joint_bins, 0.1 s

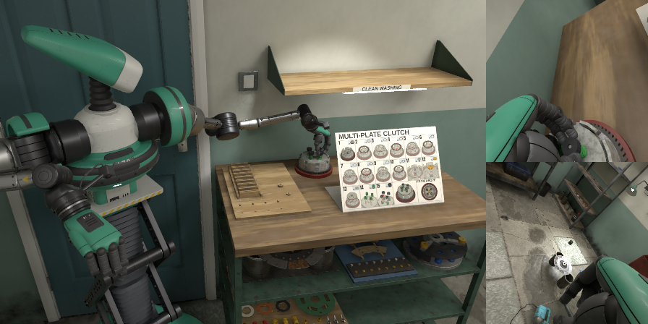R joints 112 71 -98 124 69 -63 48, 485 -202 278, 13 2 -99, 97 21 13, 5, tips 15 32 125, 16 61 126, 7 43 74, -10 40 66, -21 39 59. L joints -22 60 60 58 32 -66 31, 169 874 102, -1 0 -100, -9 -100 0, 15, tips 15 -31 124, 24 -60 125, 6 -62 125, -9 -40 60, -21 -39 55. Torso joints 315. Base. Camera 1076 -389 801, -67 59 -44, 66 75 0

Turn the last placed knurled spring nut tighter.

128 128 128 128 128 128 128 13 128 128 128 128 128 128 128 128 128 128 128 128 128 128 128 127 127 131 127 135 131 113 2 128 128 128 128 128 128 128 128 128 128 128 128 128 128 128 128 128 128 128
